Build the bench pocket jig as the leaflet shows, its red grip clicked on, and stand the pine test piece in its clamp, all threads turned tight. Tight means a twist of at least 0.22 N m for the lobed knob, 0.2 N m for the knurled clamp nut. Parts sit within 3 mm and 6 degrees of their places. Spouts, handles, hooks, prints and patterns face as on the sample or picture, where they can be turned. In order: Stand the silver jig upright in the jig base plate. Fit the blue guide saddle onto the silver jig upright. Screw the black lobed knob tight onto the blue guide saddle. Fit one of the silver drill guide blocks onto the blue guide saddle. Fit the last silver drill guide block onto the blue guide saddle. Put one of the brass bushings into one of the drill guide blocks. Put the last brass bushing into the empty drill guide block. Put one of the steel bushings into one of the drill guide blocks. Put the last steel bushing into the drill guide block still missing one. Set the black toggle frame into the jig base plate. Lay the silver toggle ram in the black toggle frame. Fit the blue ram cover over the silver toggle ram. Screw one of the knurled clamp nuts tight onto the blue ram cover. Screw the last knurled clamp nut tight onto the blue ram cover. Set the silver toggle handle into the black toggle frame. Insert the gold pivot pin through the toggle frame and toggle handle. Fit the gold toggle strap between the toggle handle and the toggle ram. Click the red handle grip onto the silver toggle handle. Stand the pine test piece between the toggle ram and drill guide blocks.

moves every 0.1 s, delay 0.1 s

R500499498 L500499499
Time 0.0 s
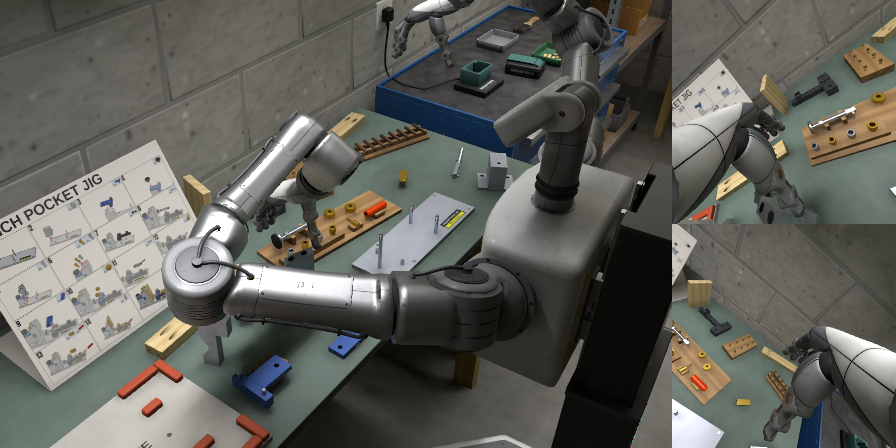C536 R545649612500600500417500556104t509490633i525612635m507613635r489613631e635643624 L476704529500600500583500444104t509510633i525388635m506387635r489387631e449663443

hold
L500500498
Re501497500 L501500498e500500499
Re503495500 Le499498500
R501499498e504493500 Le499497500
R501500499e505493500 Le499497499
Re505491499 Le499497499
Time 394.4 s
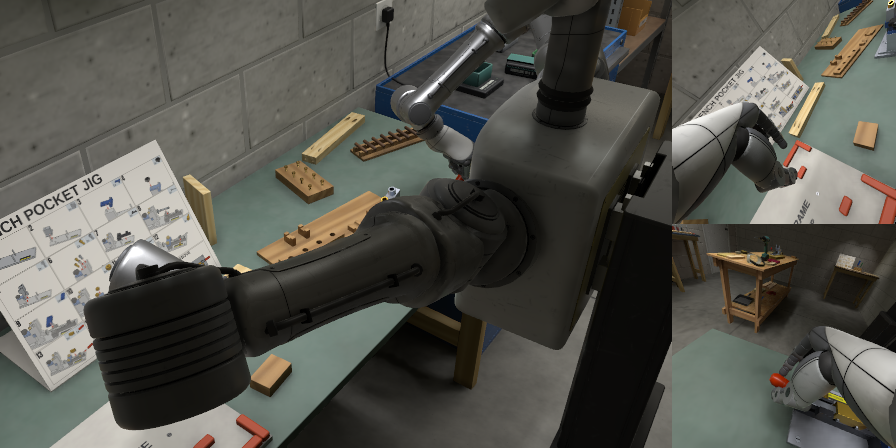C536 R574719607523593530580500439010t515532635i517568636m507547580r489543571e601613603 L435685439500600500537500407020t514474634i517424635m507453580r489457571e467591342

Ri501494500
Rt501504498i501495498
Rt502510497i501490496m500500497r500501498
Rt503516495i502486494r500500497
Ri502486495m500500496r500500497
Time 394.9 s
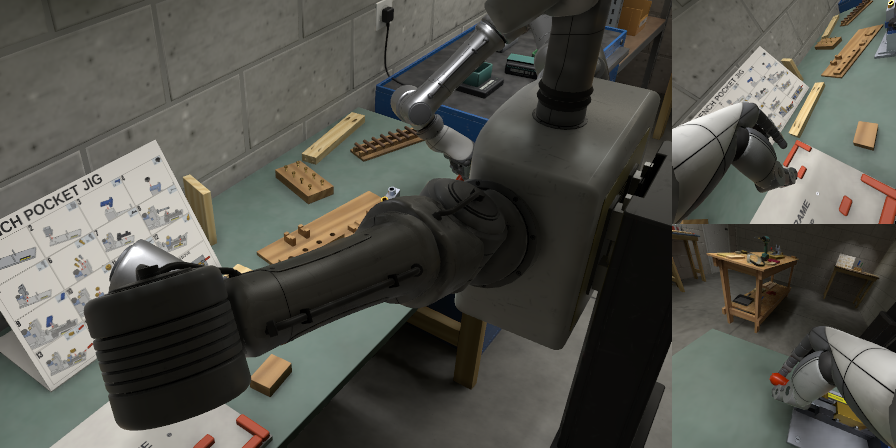C536 R574719607523593530580500439005t516535634i517564636m507547579r489543570e601613603 L435685439500600500537500407020t514474634i517424635m507453580r489457571e467591342

R501499500m500500497r500500497e497497500
R502499501t501515495i502486495m500500497r500500497
R502498502t501515495m500500497r500500497
R503498501t501515495m500500497r500501497
Rt501515495m500500497r500501497
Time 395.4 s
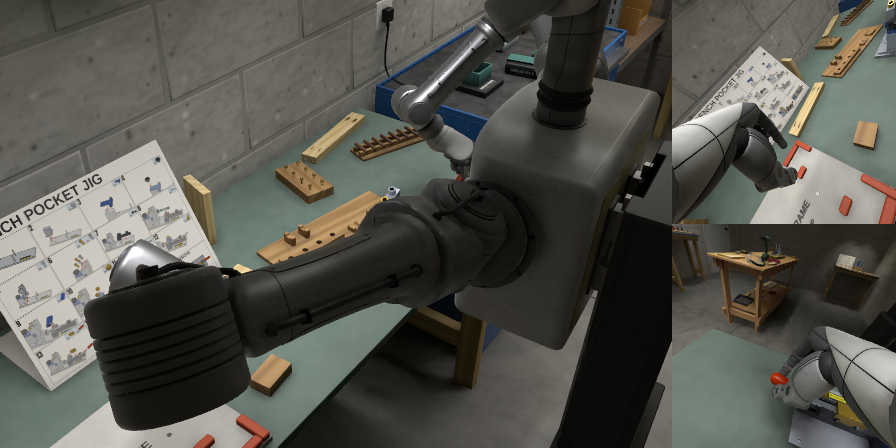C536 R575719607523593530580500439004t516536634i517564635m507548574r489543565e601612603 L435685439500600500537500407020t514474634i517424635m507453580r489457571e467591342

Rt501515495m500500497r500501497
R502499501t501515495m500500497
Rt501515495m500500497r500501498
Rt501515495m500501497r500502499
Rt501509498i502491498m500500499r500501500
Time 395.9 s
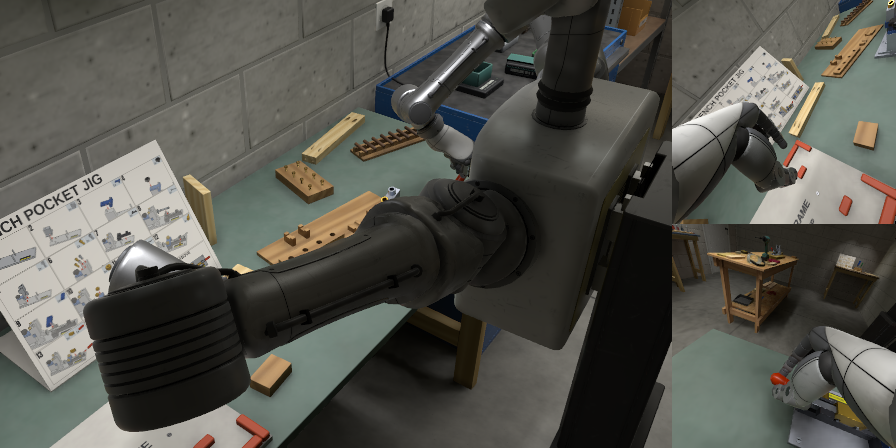C536 R575719607523593530580500439005t516535634i517564635m507548570r489545561e601612603 L435685439500600500537500407020t514474634i517424635m507453580r489457571e467591342

Rt500502500i500499500m500500501r500499501
Rt500499500i500501500
Rm500500502
Rt500499499i500500499
Ri500501500
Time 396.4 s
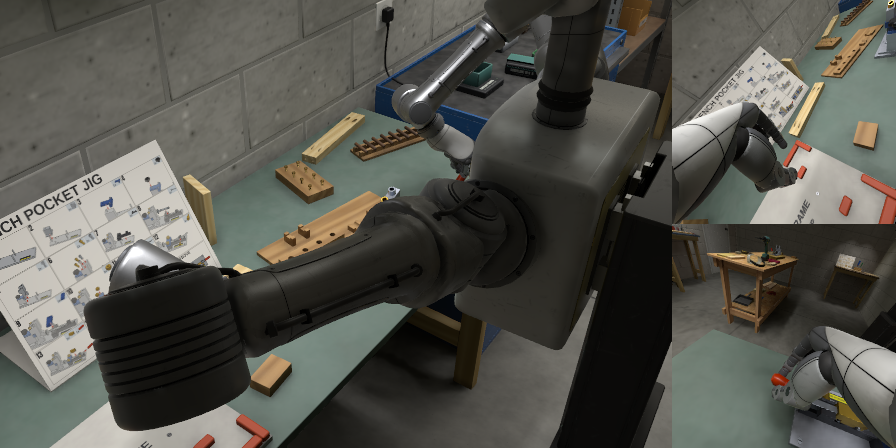C536 R575719608523593530580500439008t516533634i517566636m507548570r489545562e601612603 L435685439500600500537500407020t514474634i517424635m507453580r489457571e467591342

Rt499496500i499504500
Rt499493500i499508500m500500502r500499504
Rt499492500i500510500r500499506
Rt499495500i500507500m500498505r500499506
Rm500498505r500500505
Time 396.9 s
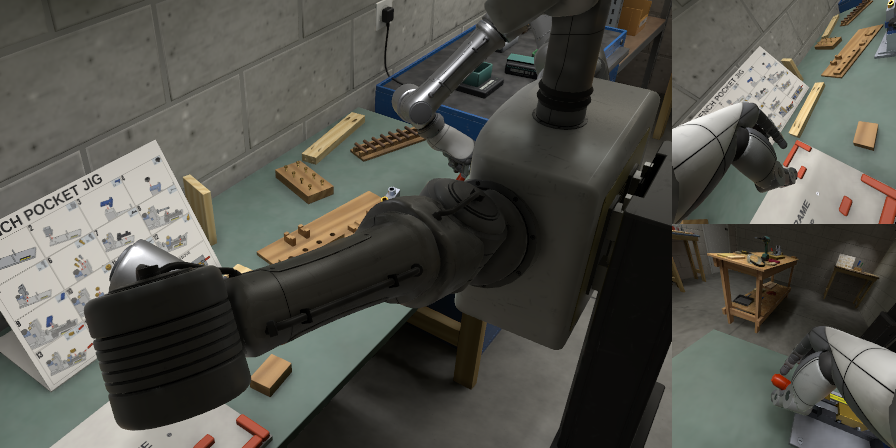C536 R575719608523593530580500439018t515527634i516573636m507548572r489544565e601612603 L435685439500600500537500407020t514474634i517424635m507453580r489457571e467591342

Rm500500506r500500504
Rm500500502
Rm500500502
R500496499m499500502
R499489497
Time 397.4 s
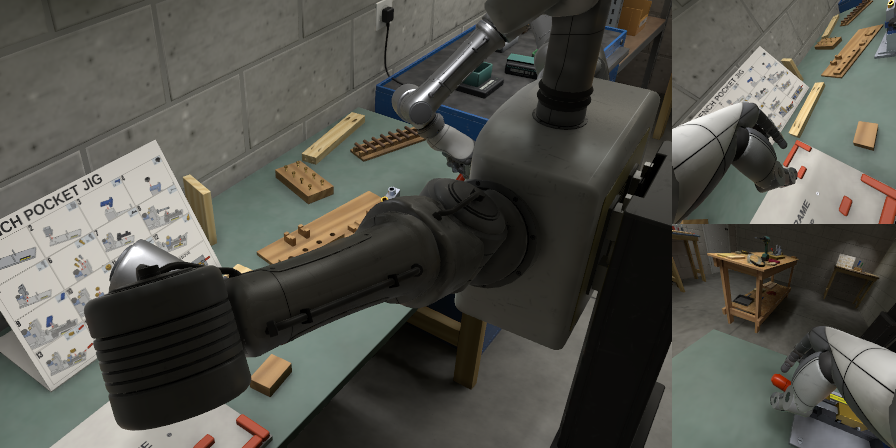C536 R575719608523593530580500439021t514524634i516577636m507547578r489544571e601612603 L435685439500600500537500407020t514474634i517424635m507453580r489457571e467591342

R497483495
R495480494499501501500
R492483491498502502500
R485490485497504504500
R477497478495506506500
